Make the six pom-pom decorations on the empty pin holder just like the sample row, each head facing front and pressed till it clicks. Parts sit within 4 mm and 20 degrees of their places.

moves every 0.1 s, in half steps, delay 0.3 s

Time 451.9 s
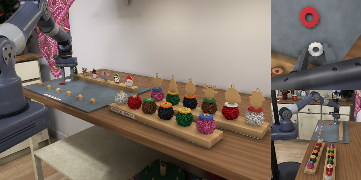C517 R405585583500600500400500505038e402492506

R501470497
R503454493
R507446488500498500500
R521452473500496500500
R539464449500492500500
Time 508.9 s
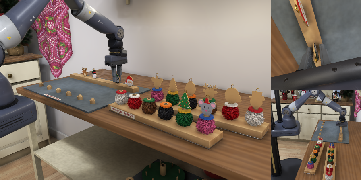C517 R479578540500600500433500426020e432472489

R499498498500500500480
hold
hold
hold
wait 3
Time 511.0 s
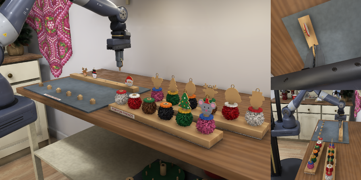C517 R485555527500600500432500427002e429459476

R542480398
R542478398500502500500
R542478398
R543480399
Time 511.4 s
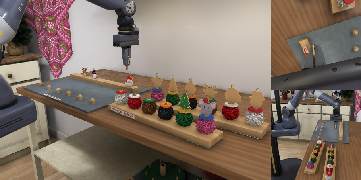C517 R493551507500600500431500427002e430454465

R542482398
R543488399499502498500
R543496399
R539514402500502500500
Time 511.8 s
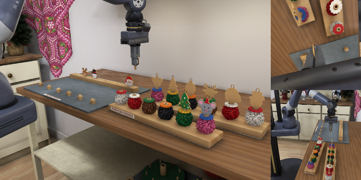C517 R504546482500600501431500428002e433452455

R538530403
R537540410
R533542417
R529538430499502498500
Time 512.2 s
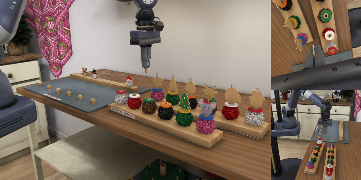C517 R513546461500600501430500429002e437454446

R525532442
R520528449
R515524460
R511516472
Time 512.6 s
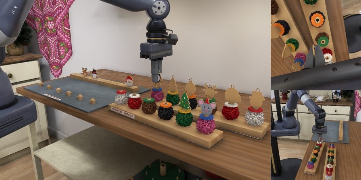C517 R521554443500600501429500429002e445460438

R507510481
R504504491
hold
hold
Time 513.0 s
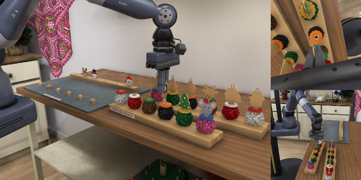C517 R525559434500600500429500429002e449464434

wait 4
R497498502
hold
hold
hold
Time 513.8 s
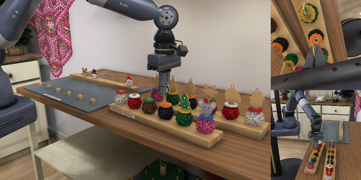C517 R526561432500600500429500429002e450465434

R503502493
R506504487
R505506485
R504506488
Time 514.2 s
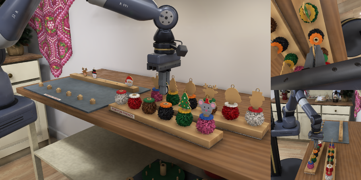C517 R525560432500600500429500429002e450465434

R503510493
R499514498
R497516499
R497516499
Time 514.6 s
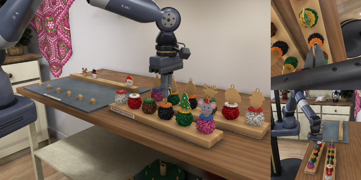C517 R527562430500600500429500429002e451467432

R498516501
R498514501
R498512501
R497516499
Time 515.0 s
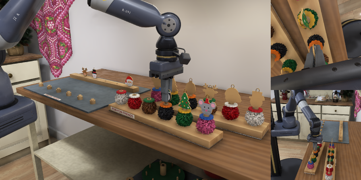C517 R527566429500600500429500429002e452468432

R497520499
R497526499
R497528499
R498530501
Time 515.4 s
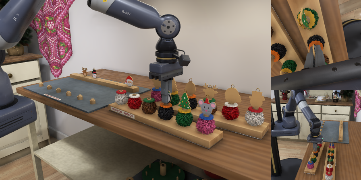C517 R527567429501600500429501429002e453469432

R498528501
hold
hold
R497520499
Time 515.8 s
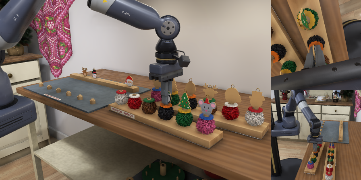C517 R527567429501600500429501429002e453469432

R497512499
R498504501
R498498501
R498494501
R498492501
hold
